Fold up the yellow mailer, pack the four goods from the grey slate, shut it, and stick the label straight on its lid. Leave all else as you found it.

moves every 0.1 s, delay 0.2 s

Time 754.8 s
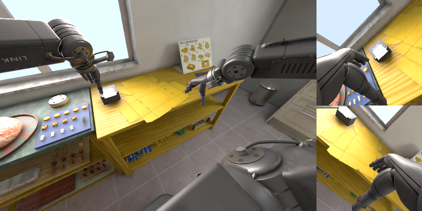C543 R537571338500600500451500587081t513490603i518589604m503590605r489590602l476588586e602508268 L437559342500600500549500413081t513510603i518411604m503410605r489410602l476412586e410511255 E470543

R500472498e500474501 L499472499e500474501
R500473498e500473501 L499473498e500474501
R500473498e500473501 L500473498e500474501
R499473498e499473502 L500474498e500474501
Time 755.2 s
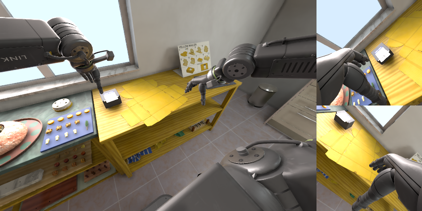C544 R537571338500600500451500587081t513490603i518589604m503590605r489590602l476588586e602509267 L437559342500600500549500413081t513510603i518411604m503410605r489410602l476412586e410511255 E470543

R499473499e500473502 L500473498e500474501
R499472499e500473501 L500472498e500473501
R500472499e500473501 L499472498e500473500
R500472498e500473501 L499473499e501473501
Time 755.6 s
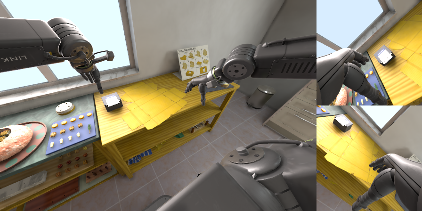C543 R537571338500600500451500587081t513490603i518589604m503590605r489590602l476588586e602509267 L437559342500600500549500413081t513510603i518411604m503410605r489410602l476412586e410511255 E470543

R500473498e500473501 L499473499e500473501
R500474498e500472502 L500474499e500474501
R500477499e499471503 L500477498e499474501
R499482499e499477503 L500483498e499480501
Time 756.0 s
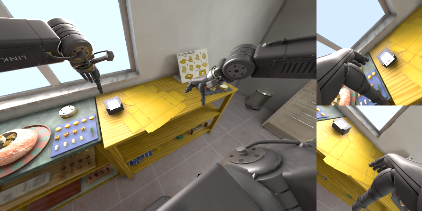C543 R537571338500600500451500587081t513490603i518589604m503590605r489590602l476588586e602509267 L437559342500600500550500413081t513510603i518411604m503410605r489410602l476412586e410511255 E470543

Re499486502 L499490498e500488501
hold
R500498498
hold
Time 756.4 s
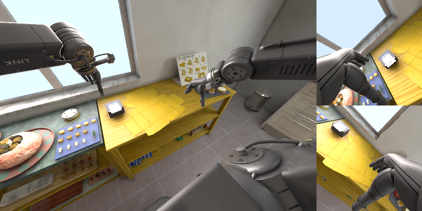C543 R537573338500600500451500587081t513490603i518589604m503590605r489590602l476588586e602508268 L437561342500600500549500413081t513510603i518411604m503410605r489410602l476412586e409511256 E470543

L500498498
hold
hold
B501499500
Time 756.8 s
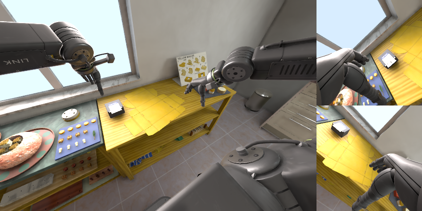C543 R537572338500600500451500587081t513490603i518589604m503590605r489590602l476588586e602508268 L437560342500600500549500413081t513510603i518411604m503410605r489410602l476412586e410511256 E470543

B502493500
B505485501
B509476502
B512469502
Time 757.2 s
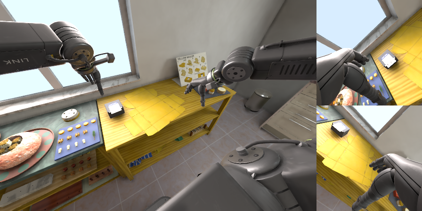C543 R538572338500600500451500587081t513490603i518589604m503590605r489590602l476588586e602508268 L438560342500600500549500413081t513510603i518411604m503410605r489410602l476412586e410511256 E470543

B515461502
B517454502
B519448503
B521444503
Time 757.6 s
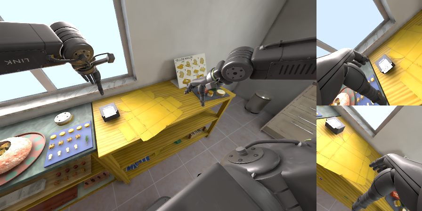C543 R537572338500600500451500587081t513490603i518589604m503590605r489590602l476588586e601508267 L437561342500600500549500413081t513510603i518411604m503410605r489410602l476412586e409511254 E470543

B522441503
B523438503
B524436504
B524435504
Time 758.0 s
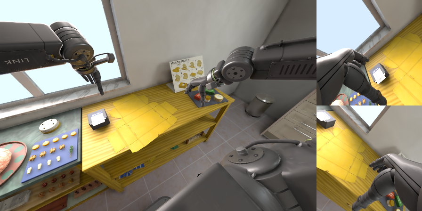C543 R537572338500600500451500587081t513490603i518589604m503590605r489590602l476588586e602508268 L437560342500600500549500413081t513510603i518411604m503410605r489410602l476412586e410511256 E470543

B524436504
B523439503
B522442503
B520446503
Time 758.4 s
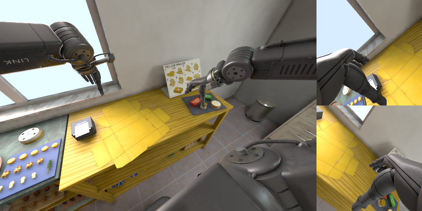C544 R537573338500600500451500587081t513490603i518589604m503590605r489590602l476588586e601508267 L437560342500600500549500413081t513510603i518411604m503410605r489410602l476412586e409511255 E470543

B518451503
B515458502
B513465502
B510473502
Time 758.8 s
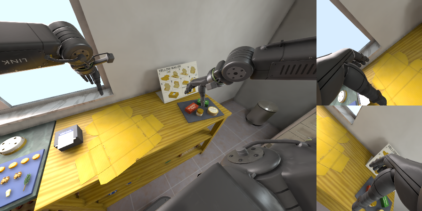C544 R537572337500600500451500587081t513490603i518589604m503590605r489590602l476588586e601508267 L437560341500600500550500413081t513510603i518411604m503410605r489410602l476412586e409511254 E470543

B507481501
B504489500
hold
hold
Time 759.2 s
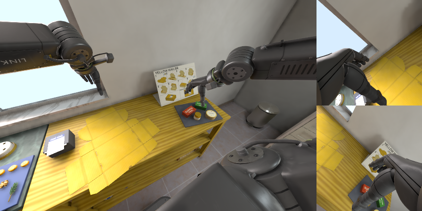C544 R537572337500600500451500587081t513490603i518589604m503590605r489590602l476588586e600508266 L437560341500600500550500413081t513510603i518411604m503410605r489410602l476412586e408511254 E470543

hold
hold
hold
E501501
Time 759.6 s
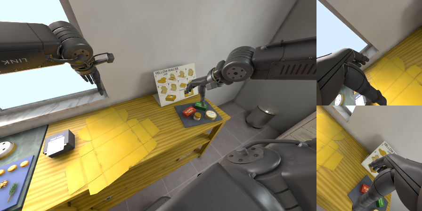C543 R537572338500600500451500587081t513490603i518589604m503590605r489590602l476588586e602508268 L437560342500600500549500413081t513510603i518411604m503410605r489410602l476412586e410511256 E470543

E513515
E533538
E551558
E552560
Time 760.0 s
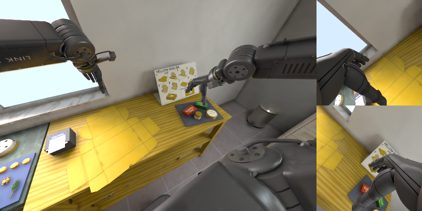C546 R542571336500600500454500589081t513490603i518589604m503590605r489590602l476588586e603507264 L442559345500600500546500411081t513510603i518411604m503410605r489410602l476412586e411510260 E472546

E537542
hold
hold
hold
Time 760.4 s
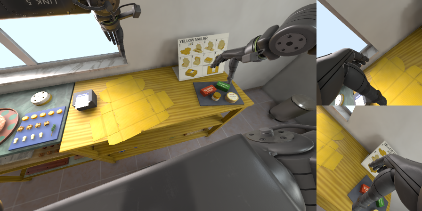C557 R560567330500600500470500595081t513490603i518589604m503590605r489590602l476588586e608503248 L463555355500600500530500405081t513510603i518411604m503410605r489410602l476412586e418506277 E482557

hold
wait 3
Li499500500m500508500r500503501
Li497500500m500529494r500520500l501510505
Li496500500m501547476r501549484l504536503
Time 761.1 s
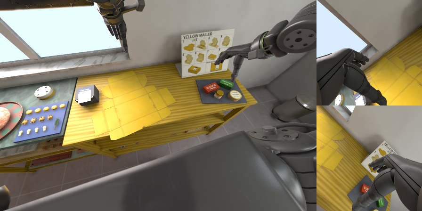C558 R561567329500600500472500596081t513490603i518589604m503590605r489590602l476588586e608503247 L465555356500600500529500404081t513510603i518411604m503410605r489410602l476412586e418506278 E483558

Li496500500m502543464r502552463l506554484
Lm502525466r502535457l505544462
hold
Ll501503479
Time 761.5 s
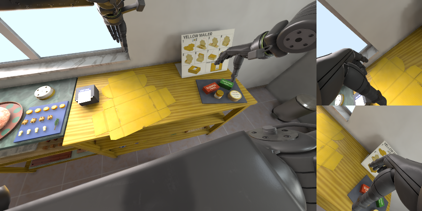C558 R561567329500600500472500596081t513490603i518589604m503590605r489590602l476588586e608503247 L465555356500600500528500404065t513510603i514411604m504455585r490455589l480447590e418506278 E483558

Lm500500495l500499493
Lm500500497r500500498
Ri499500500m500492500r500497501 Lr500500498l500499497
Ri497500500m500471494r500480500l501490505
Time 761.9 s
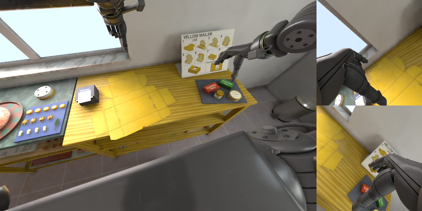C558 R561567329500600500472500596081t513490603i518589604m503590605r489590602l476588586e608503247 L465555356500600500529500404060t513511603i513412604m505463565r492467559l482468553e418506278 E483558

Ri496500500m501453476r501451484l504464503 Lr500500498
Ri496500500m502457463r502448462l506446484
Rm502475466r502465456l505456462
Rr501489470 Lr500499499
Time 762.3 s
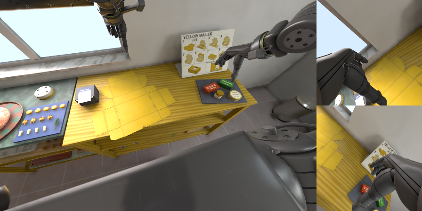C558 R561567329500600500472500596073t513490603i515589604m503562599r490568602l478576591e608503247 L465555356500600500528500404060t513511603i513412604m505463563r492467557l482467550e418506278 E483558

Rl501497479
Rm500499495r500500498
Rm500500497r500500498
Rl500500498 L504501497499500496500
